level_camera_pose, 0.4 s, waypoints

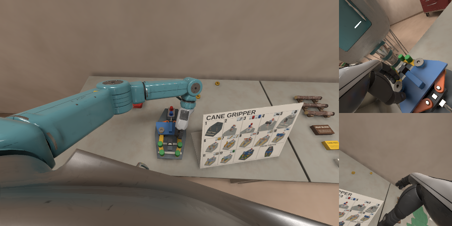R 450 128 204, 0 100 0, 26 0 97, 96, tips 15 -12 123, 21 106 124, 4 106 125. L 50 553 256, 1 100 0, 22 0 98, 35, tips 15 -22 125, 24 -72 125, 7 -72 125. Base. Head 15 57. Camera 1426, 0 84 54, 100 0 0
R612532301500600500526500597096t500500500i500500500m500500500 L512638314501600500522500598035t500500500i500500500m500500500 B500500500 E500500

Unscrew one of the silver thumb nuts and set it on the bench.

L512638314500600500523500597025t500494500i500505500m500505500 E499500
